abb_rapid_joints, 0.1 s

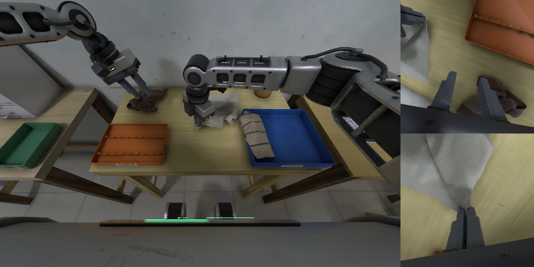R joints 81 12 -94 87 81 -83 127, 430 7 44, 0 0 -100, -78 -63 0, 2. L joints 106 50 -113 92 -63 66 -143, 483 200 142, 1 -36 -93, -5 93 -36, 34. Torso joints 335. Base. Head 0 56. Camera 111 0 446, 56 0 -83, 0 -100 0
T_ROB_R: MoveAbsJ [80.5,12.2,-94.0,87.2,81.0,-83.4,127.0], vmax, fine, tool0;
T_ROB_R: g_MoveTo 2.4;
T_ROB_L: MoveAbsJ [105.8,50.3,-112.7,92.2,-62.5,66.2,-143.1], vmax, fine, tool0;
T_ROB_L: g_MoveTo 33.7;
Set_torso [335.1];
Set_base [0.0,0.0,0.0];
Set_head [-0.1,56.1];

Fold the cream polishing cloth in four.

T_ROB_R: MoveAbsJ [80.2,13.2,-94.4,91.6,80.2,-83.7,131.7], vmax, fine, tool0;
T_ROB_R: g_MoveTo 0.0;
T_ROB_L: MoveAbsJ [107.9,47.0,-115.9,91.8,-62.3,65.0,-133.7], vmax, fine, tool0;
T_ROB_L: g_MoveTo 27.9;
Set_head [-0.2,56.0];
